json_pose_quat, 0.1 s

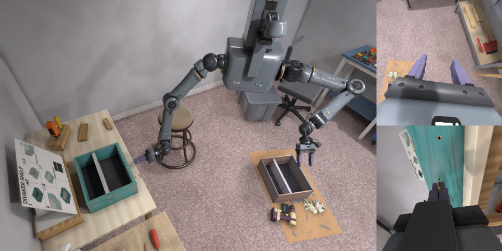R 454 -648 955, 58 -82 0, 0 0 -100, 7. L 451 362 1116, 63 13 -77, 21 -98 0, 60. Base. Camera 1296 -296 2222, -69 -3 -72, -10 99 5
{"right": {"position": [0.454, -0.648, 0.955], "rotation": [0.216, -0.213, 0.674, -0.674], "gripper": 0.007}, "left": {"position": [0.451, 0.362, 1.116], "rotation": [0.035, -0.935, -0.099, -0.339], "gripper": 0.060}, "base": [0.000, 0.000, 0.000]}

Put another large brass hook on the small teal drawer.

{"right": {"position": [0.455, -0.648, 0.955], "rotation": [0.215, -0.214, 0.675, -0.673], "gripper": 0.000}}
